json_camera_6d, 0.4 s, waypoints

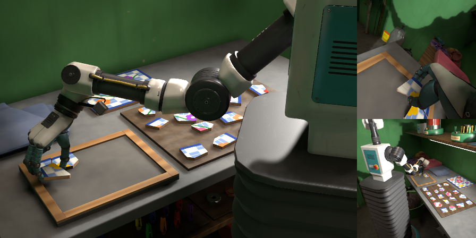R -306 119 1208, -7 90 43, -73 25 -64, 47, tips 15 15 124, 24 78 125, 6 75 125, -10 42 56, -22 42 51. Base. Camera 1599, -1 -87 -49
{"arm": {"position": [-0.306, 0.119, 1.208], "rotation": [0.681, 0.356, -0.640, -0.729, 0.251, -0.637], "gripper": 0.047, "thumb": [0.015, 0.015, 0.124], "index": [0.024, 0.078, 0.125], "middle": [0.006, 0.075, 0.125], "ring": [-0.010, 0.042, 0.056], "little": [-0.022, 0.042, 0.051]}, "base": [0.000, 0.000, 0.000]}

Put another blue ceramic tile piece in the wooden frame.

{"arm": {"position": [-0.306, 0.129, 1.214], "rotation": [0.681, 0.356, -0.640, -0.729, 0.251, -0.637], "gripper": 0.032, "thumb": [0.016, 0.023, 0.124], "index": [0.023, 0.073, 0.125], "middle": [0.006, 0.072, 0.124], "ring": [-0.011, 0.042, 0.057], "little": [-0.021, 0.042, 0.051]}, "base": [0.000, 0.000, 0.000]}
